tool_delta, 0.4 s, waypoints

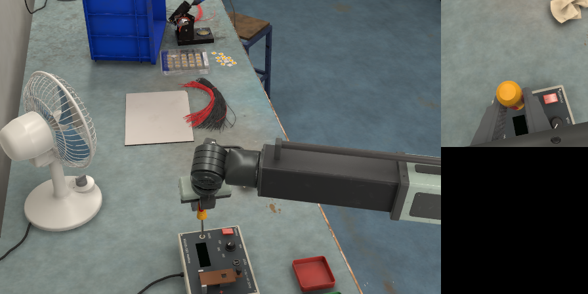R -35 932 957, -8 88 47, 98 -1 19, 25. Camera 1854, 1 62 78, 100 -1 0

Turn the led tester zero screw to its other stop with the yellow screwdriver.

R500499501483499533475
